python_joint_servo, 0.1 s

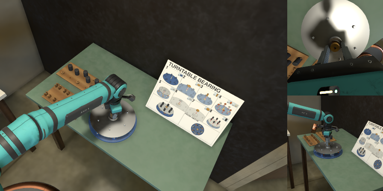R joints 3 4 103 0 72 -150, 691 -33 881, 1 0 -100, -54 -84 -1, 37. Camera 246 -393 1847, 53 26 -81, 60 -79 14
arm.servo_j([0.053, 0.077, 1.800, 0.004, 1.257, -2.622])
arm.gripper.move(0.037)

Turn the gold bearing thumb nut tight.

arm.servo_j([0.053, 0.077, 1.799, 0.005, 1.258, -2.832])
arm.gripper.move(0.000)
